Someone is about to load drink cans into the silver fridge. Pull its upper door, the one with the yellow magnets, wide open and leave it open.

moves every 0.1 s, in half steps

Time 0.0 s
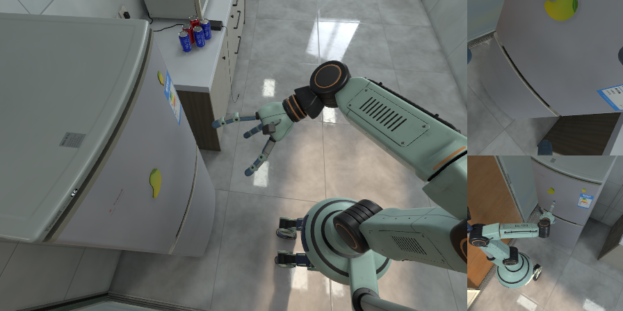C563 R497623321422559482470489595142t500418647i571541647m429541647e586579255

hold
R495510503496500499500
R485522508488502497500
R474538512482504497500
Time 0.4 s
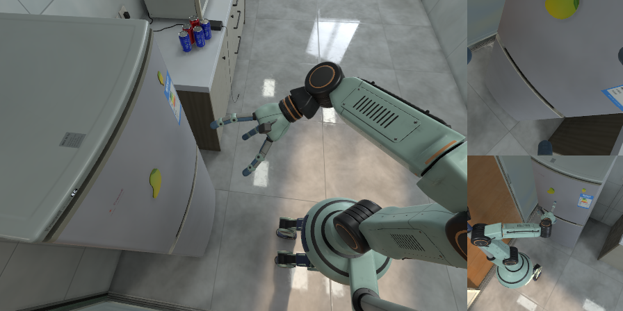C563 R495627322422559479470494595142t500418647i571541647m429541647e585578258

R465552513476508496500
R456562509471510494500
R450566501469512493500
R444564487467516493500
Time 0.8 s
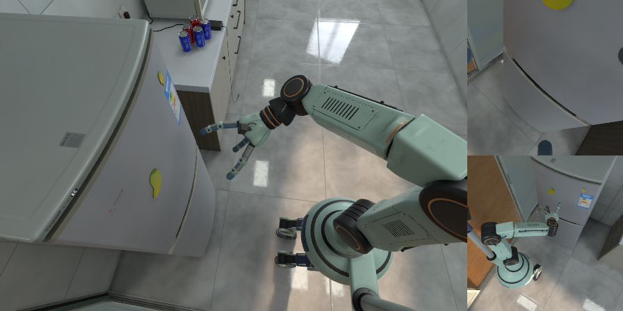C563 R486638323423558473477514596142t500418647i571541647m429541647e580577269

R441556473469518493500
R443544459472522496500
R444530447476528498500
R454518440480532497500
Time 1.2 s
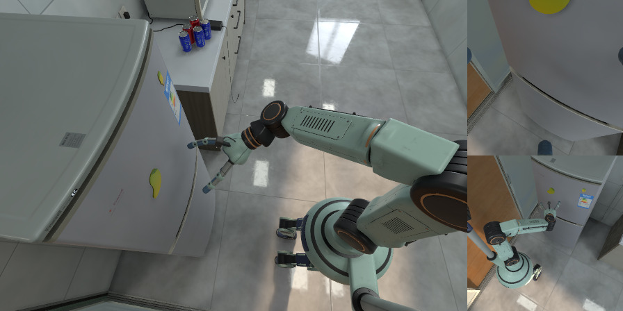C563 R472649313420555475496537593142t500418647i571541647m429541647e577578274

R464512440484532498500
R472512445486534498500
R478514451486536496500
R485514455488536497500
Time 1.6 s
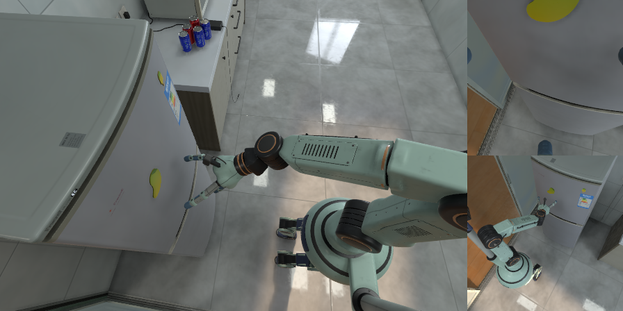C563 R466652302417555490521547586142t500418647i571541647m429541647e584577271

R487516457490536497500
R488518459491536495500
R488520459489534493500
R485522456489536493500
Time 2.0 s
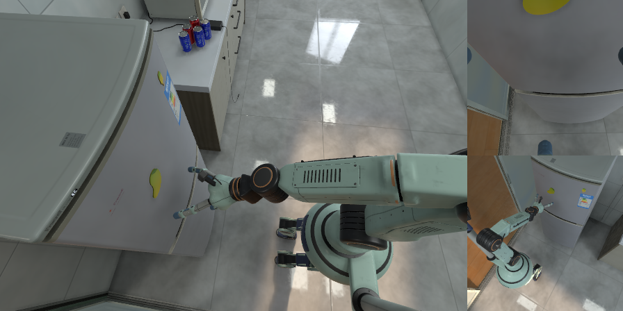C563 R463656293419558508544552573142t500418647i571541647m429541647e588577273

R482522452491536493500
R478522444494534492500
R472524434494536492500
R467526423496536493500
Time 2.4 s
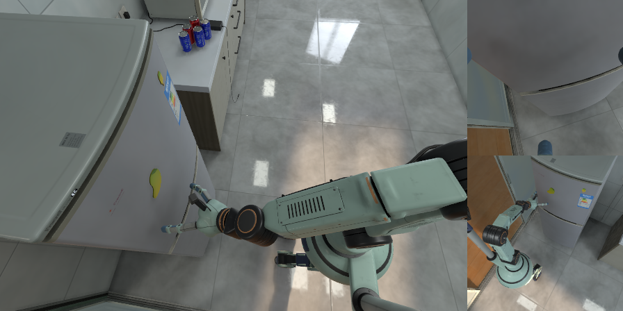C563 R458661280427563525565553555142t500418647i571541647m429541647e580577276

R463526409498534493500
R460524402499534496500
R457524401498534499500
R454522411498534501500
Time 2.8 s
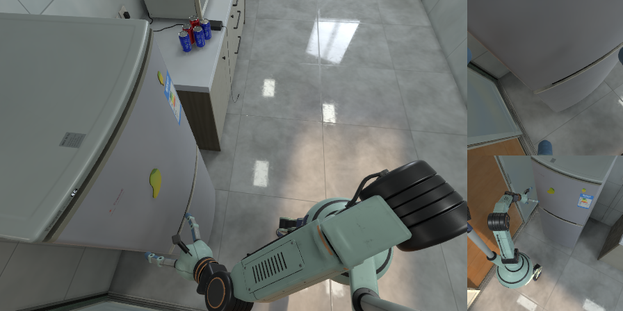C563 R449667260437566542578552535142t500418647i571541647m429541647e559581268

R454520425499536504500
R452520441498536506500
R451518458500536508500
R454516471499536510500
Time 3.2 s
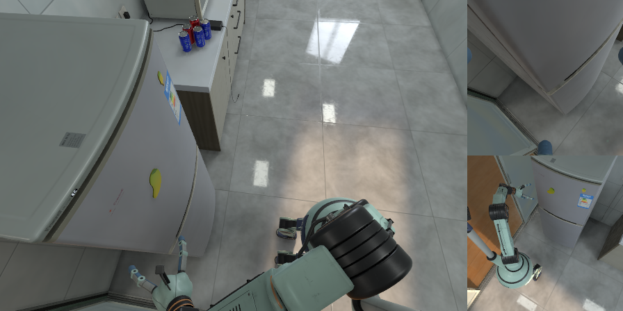C563 R441671249448564556582555514142t500418647i571541647m429541647e540592255

R454516479497534512500
R455518483496534514500
R456518488498534514500
R458520493498534514500
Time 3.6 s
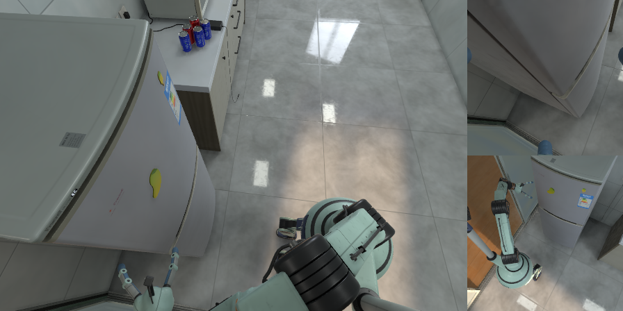C563 R430675245460561568577563489142t500418647i571541647m429541647e527604245

R461520498496534514500
R467520499496532514500
R471522500496530514500
R477520500497526512500
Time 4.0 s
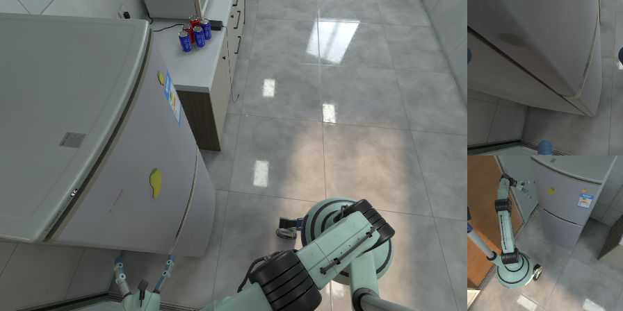C563 R424679245472561574565569469142t500418647i571541647m429541647e516619240

R483518502499520510500
R489514501500516508500
R493510502499512504500
R496506501499506502500
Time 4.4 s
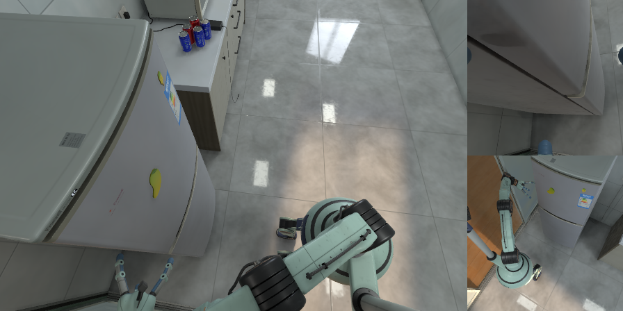C563 R422682246477560576559571461142t500418647i571541647m429541647e511628238

R498502501499502502500
hold
hold
hold
R494496507500502500500
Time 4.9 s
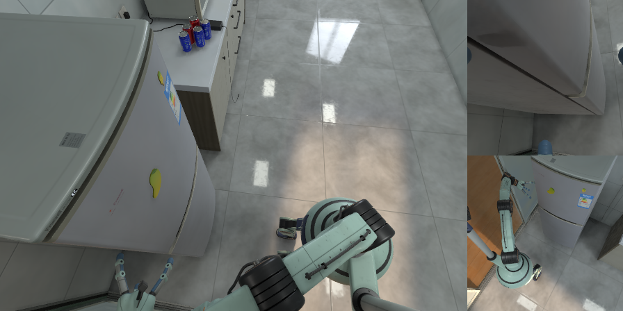C563 R421682246477560576558572461142t500418647i571541647m429541647e511628238

R488494513501504502500
R488496520501506502500
R493500525501504502500
R501500527
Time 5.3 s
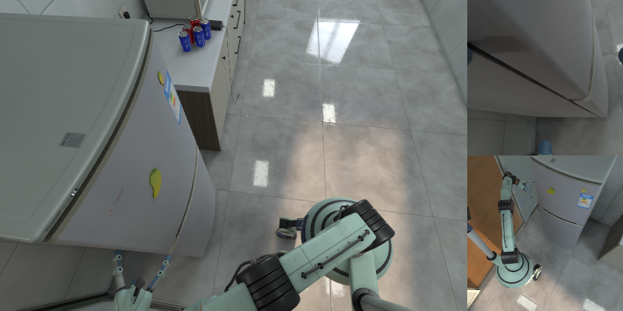C563 R420681248479559578556573460142t500419647i571541647m429541647e510630239

R506502537498504501500
R513500543496506499500
R520498547494510498500t500498500
R525494546490514497500t500499500
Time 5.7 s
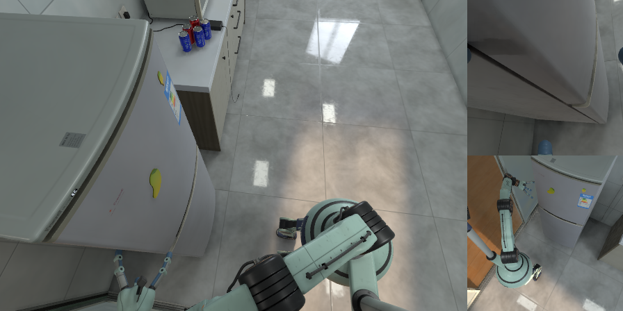C563 R420682250476557579558573465142t500418646i571541647m429541647e512625240

R529492547
R532490548487520503500
R530490543485520502500t500502501
R528494535487520501500
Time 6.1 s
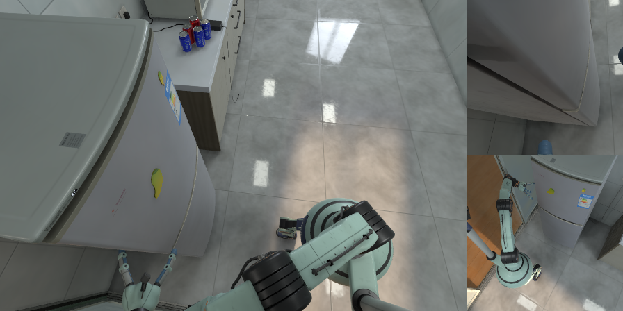C563 R424681251478557579563570467142t500414645i571541647m429541647e514622241

R535492530487520503500t500505503
R544490520485522502500t500508503
R549488511485522500500t500509504
R553488504484520498500t500509503
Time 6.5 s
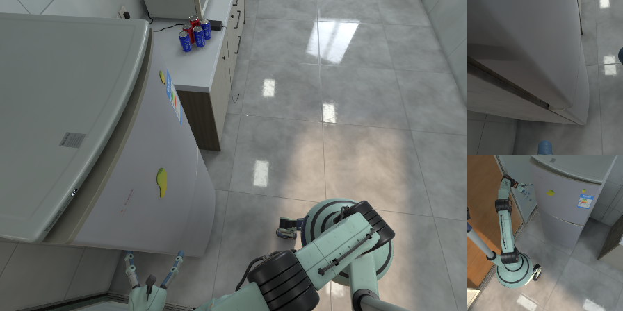C563 R432680250483560578566566465142t500416646i571541647m429541647e516618241

R558490499486518492500t500507503
R574490504486516484500
R589490508487512480500
R602488513487510478500
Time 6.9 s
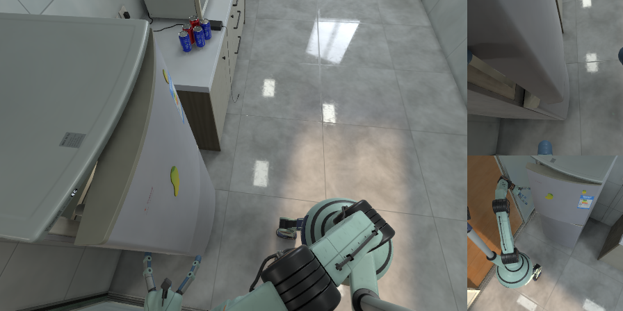C563 R447677247492564576571557459142t500419647i571541647m429541647e523609243

R611488520488510476500t500504501
R613488527488508474500
R611490533490508475500t500501500
R610490538490508475500
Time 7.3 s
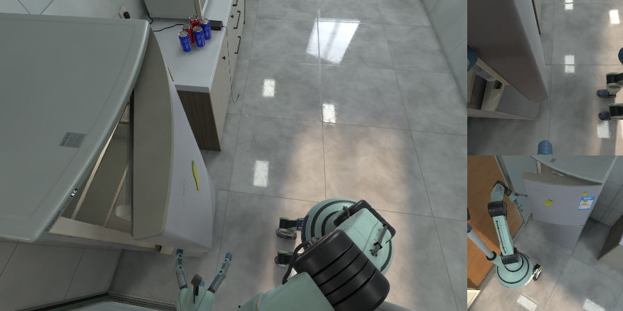C563 R471674249501567574579545458142t500423648i571541647m429541647e535597248

R609490542490508476500t500498499
R607492548492508477500t500495499
R606492552492508477500t500492498
R605492556493508479500t500489497
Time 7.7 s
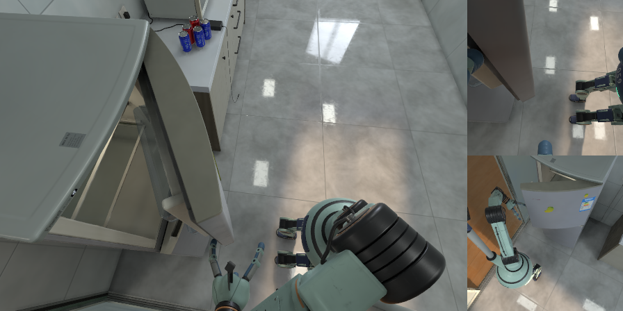C563 R495671255510568573585532458141t500428649i571541647m429541647e549587256

R602492559493506481500t500487496
R599492562494508484500t500484495
R596492566495510486500t500482494
R593494569495510486500t500479493
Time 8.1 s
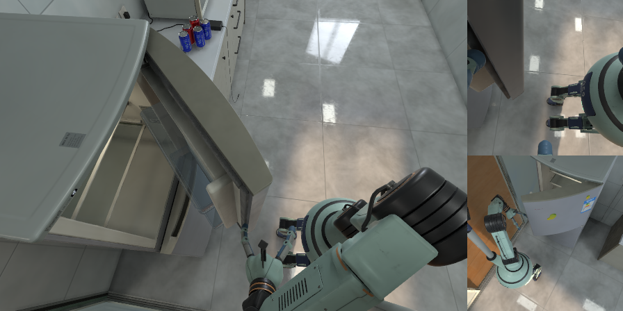C563 R517669266518568571587523456140t500430650i571541647m429541647e564580267

R590494572495512488500t500477491
R587496578496516493500t500475490
R584500581497520495500t500474489
R577502583499524498500t500473488
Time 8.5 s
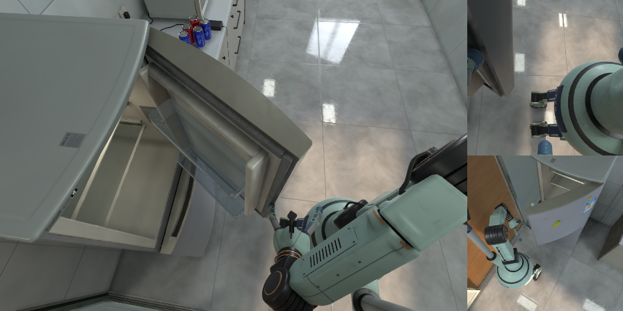C563 R538668280528569567583517447142t500427649i571541647m429541647e580577278

R567506583498530501500t500472487
R554508583498534506500t500472487
R544510582500536508500
R534512580500534508500
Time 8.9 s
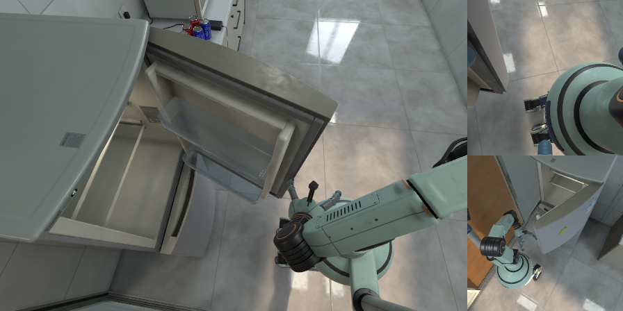C563 R551670297541571557567520428142t500409643i571541647m429541647e595578281

R532512579502534509500t500497499
R534516582505534512500t500514508
R532520588505534512500t500516508
R529530597503528511500t500514506
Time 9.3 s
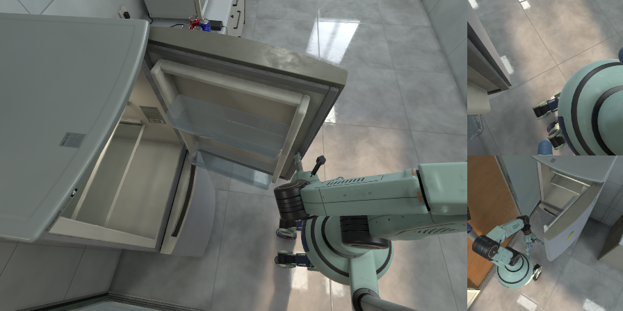C563 R558673315549574546544525414142t500404640i571541647m429541647e597578271

R529540599501522511500t500517508
R534546596501514513500t500519508
R534548594500508515500t500521508
R529536599504502522500t500509503
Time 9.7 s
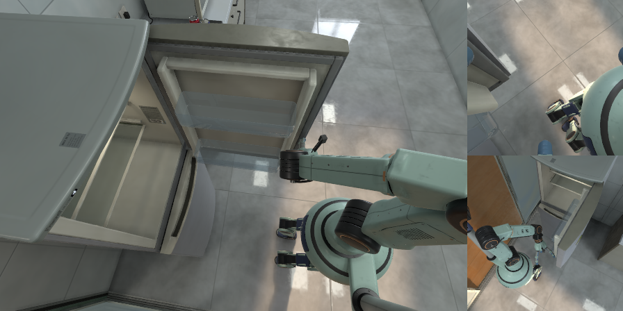C563 R563683337547579540532527409142t500423648i571541647m429541647e585577269

R521520605511496528500t500497499
R517502604518492532500t500494498
R514490601523488531500t500495499
R509482604524486527500t500496499
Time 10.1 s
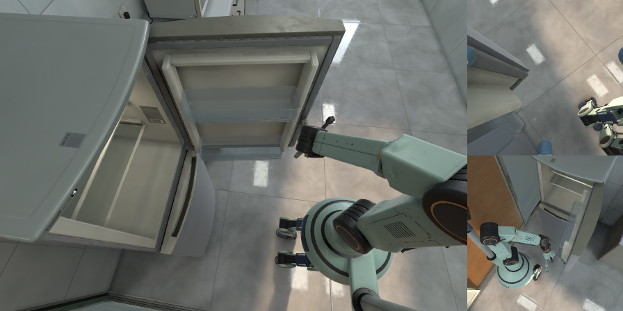C563 R567684360527582550529543414142t500420647i571541647m429541647e580577268

R506480607524482525500
R505482609523480523500
R505486609520478518500
R503492611519474515500
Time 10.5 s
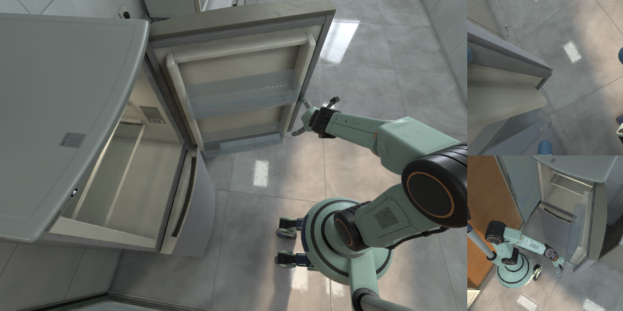C563 R567681384506576564532560426142t500418647i571541647m429541647e575578277

R499496610517472515500
R497498603515472512500
R495496592516474511500
R494496575514478508500
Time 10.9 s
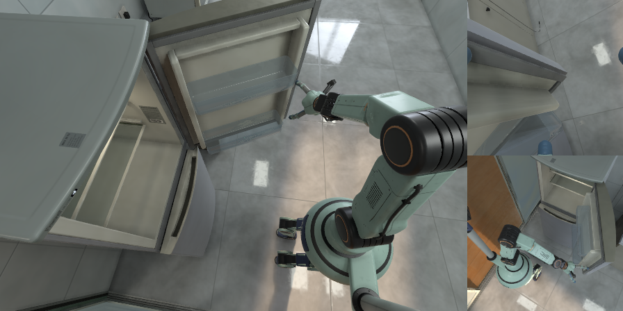C563 R566681406486569571539570440142t500418647i571541647m429541647e574580296

R494496559511482507500
R497496541509486507500
R497498526507490504500
R499498512
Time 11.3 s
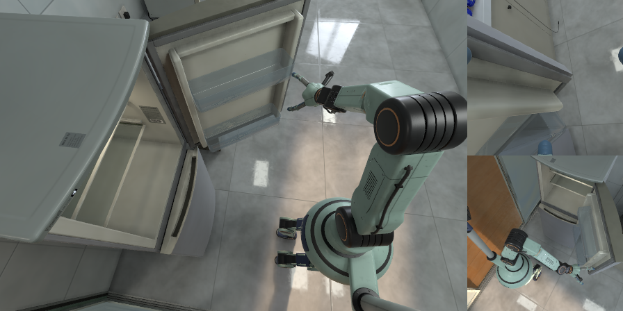C563 R565681415476564573542575449142t500418647i571541647m429541647e575583304

hold
hold
R500500500
hold
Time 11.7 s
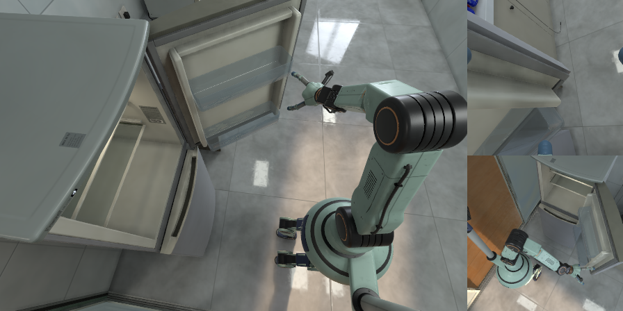C563 R565680416476563573542575449142t500418647i571541647m429541647e575583305

hold
R511496489500502500500
R525492476500506500500
R541488457499508498500
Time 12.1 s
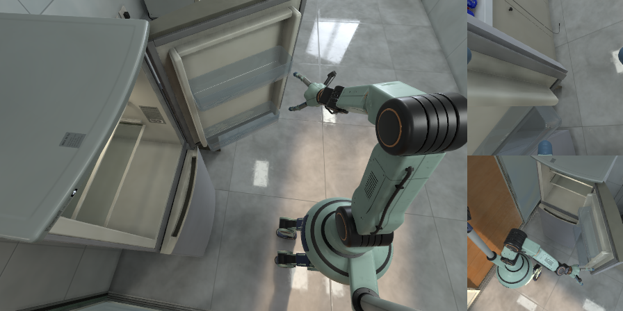C563 R566680414476563574542575449142t500418647i571541647m429541647e575582302

R551488443499510498500
R556488430499514498500
R557490427499516498500
R546494440499512498500
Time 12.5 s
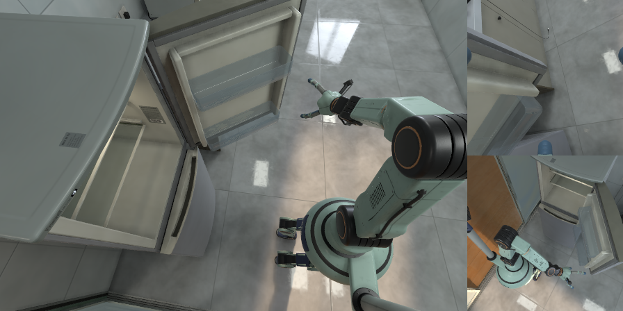C563 R579677400485564576538574445142t500418647i571541647m429541647e576579289

R533498457499508498500
R516500479
R504500493498502499500
hold
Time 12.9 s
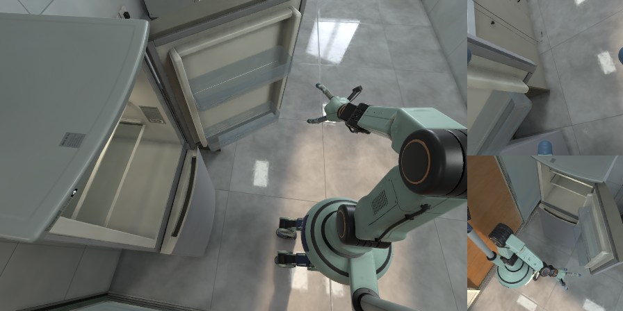C563 R584676394488564576536574443142t500418647i571541647m429541647e576578283

hold
hold
hold
hold
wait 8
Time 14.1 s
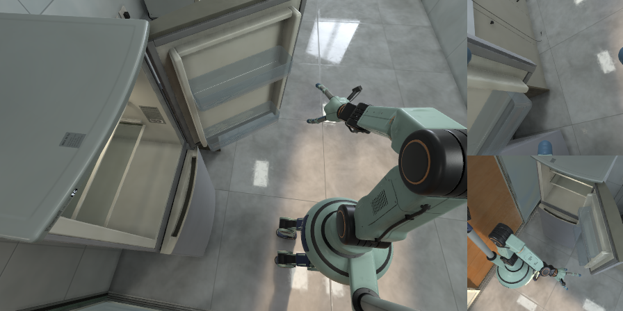C563 R584676394488565575536574443142t500418647i571541647m429541647e576578283

done
